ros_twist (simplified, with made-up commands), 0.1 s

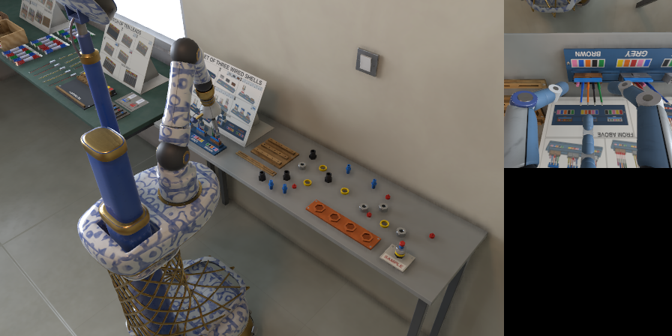R 430 219 868, 14 -1 -99, 51 86 7, 67, tips 0 -41 147, 36 21 147, -35 20 147. Base. Camera -623 -1099 2099, 52 55 -66, 70 -72 -4

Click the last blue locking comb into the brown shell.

twist: {linear: {x: 0.000, y: 0.001, z: 0.035}, angular: {x: 0.00, y: 0.00, z: 0.00}}
gripper: {position: 0.067}
thumb: {thumb_x: 0.000, thumb_y: -0.016, thumb_z: 0.000}
index: {index_x: 0.014, index_y: 0.007, index_z: 0.000}
middle: {middle_x: -0.020, middle_y: 0.009, middle_z: 0.000}
cmd_vel: {linear: {x: 0.000, y: 0.000}, angular: {z: 0.00}}
